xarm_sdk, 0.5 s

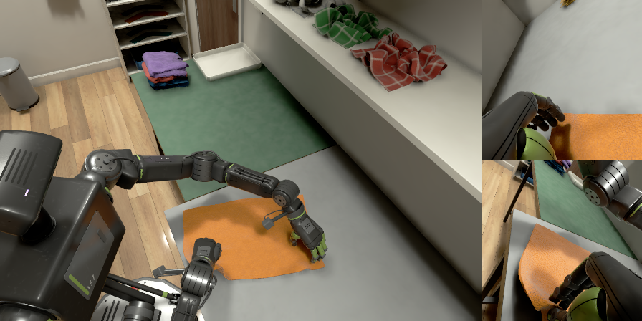R 322 121 856, -1 13 -99, -6 99 14, 2, tips 16 30 124, 23 46 124, 3 48 126, -12 47 122, -28 49 110. L 633 194 836, 4 -4 -100, -79 61 -5, 62, tips 15 -9 124, 21 -85 125, 4 -86 125, -12 -86 122, -28 -88 109. Base. Camera 483 -276 1803, -8 65 -76, 99 12 0
right.set_servo_cartesian([322.4, 121.3, 856.3, 172.2, -0.4, -176.4])
right.set_gripper_position(20)
right.move_thumb(15.6, 29.7, 124.4)
right.move_index(22.5, 46.3, 124.3)
right.move_middle(3.5, 47.8, 126.0)
right.move_ring(-12.2, 47.3, 122.0)
right.move_little(-27.9, 48.8, 109.6)
left.set_servo_cartesian([633.0, 194.4, 835.9, -176.9, -0.3, -127.8])
left.set_gripper_position(546)
left.move_thumb(15.3, -8.8, 124.5)
left.move_index(20.7, -85.3, 125.2)
left.move_middle(4.1, -85.5, 125.4)
left.move_ring(-12.3, -86.0, 121.9)
left.move_little(-27.5, -88.1, 109.3)
base.move(0.0, 0.0, 0.0)

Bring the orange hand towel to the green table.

right.set_servo_cartesian([322.4, 121.2, 856.3, 172.2, -0.4, -176.4])
right.set_gripper_position(0)
right.move_thumb(17.4, 57.6, 114.2)
right.move_index(18.8, 33.3, 118.2)
right.move_middle(4.7, 39.7, 121.7)
right.move_ring(-12.2, 47.2, 122.0)
left.set_servo_cartesian([631.2, 194.5, 837.1, -176.4, -0.4, -127.9])
left.set_gripper_position(549)
left.move_thumb(15.4, -8.5, 124.5)
left.move_index(20.6, -85.5, 125.2)
left.move_middle(4.0, -86.2, 125.2)
left.move_ring(-12.0, -85.9, 121.9)
left.move_little(-26.9, -87.4, 109.2)
base.move(0.0, -0.1, 0.0)
